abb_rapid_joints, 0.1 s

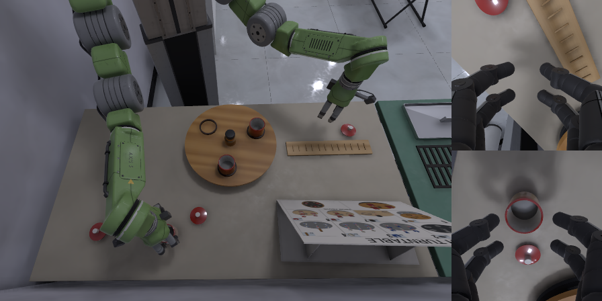R joints 5 26 27 44 139 121 -58, 615 -246 92, -1 0 -100, -98 -19 0, 60, tips 19 -38 146, 18 38 147, -18 38 146, -18 -38 146. L joints 30 -16 65 57 130 135 -135, 435 405 120, 0 0 -100, 59 -81 0, 28, tips 19 22 147, 18 -22 147, -18 -22 147, -18 22 147. Torso joints 779. Base. Camera 748 -76 774, -41 12 -90, 34 94 -3
T_ROB_R: MoveAbsJ [5.3,25.6,27.3,44.4,138.9,120.6,-57.7], vmax, fine, tool0;
T_ROB_R: g_MoveTo 59.9;
T_ROB_R: Set_thumb [18.8,-38.2,146.1];
T_ROB_R: Set_index [18.4,37.7,146.9];
T_ROB_R: Set_middle [-18.4,37.5,146.1];
T_ROB_R: Set_ring [-18.4,-38.0,146.0];
T_ROB_L: MoveAbsJ [30.4,-15.8,65.3,56.9,129.7,134.9,-134.6], vmax, fine, tool0;
T_ROB_L: g_MoveTo 28.0;
T_ROB_L: Set_thumb [18.7,22.1,146.9];
T_ROB_L: Set_index [18.4,-21.9,146.5];
T_ROB_L: Set_middle [-18.4,-21.9,146.8];
T_ROB_L: Set_ring [-18.4,21.7,146.7];
Set_torso [779.5];
Set_base [0.0,0.0,0.0];

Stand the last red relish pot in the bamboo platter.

T_ROB_R: MoveAbsJ [5.9,27.1,25.1,43.6,140.6,117.3,-56.4], vmax, fine, tool0;
T_ROB_R: g_MoveTo 60.1;
T_ROB_R: Set_thumb [18.8,-38.6,146.1];
T_ROB_R: Set_index [18.4,37.7,147.0];
T_ROB_R: Set_middle [-18.4,37.8,146.1];
T_ROB_R: Set_ring [-18.4,-38.4,146.1];
T_ROB_L: MoveAbsJ [30.5,-15.9,65.3,56.9,129.6,135.0,-134.6], vmax, fine, tool0;
T_ROB_L: g_MoveTo 28.3;
T_ROB_L: Set_thumb [18.7,21.9,147.1];
T_ROB_L: Set_index [18.4,-22.3,146.8];
T_ROB_L: Set_middle [-18.4,-21.7,147.0];
T_ROB_L: Set_ring [-18.4,21.6,146.9];
Set_base [0.0,0.1,0.0];
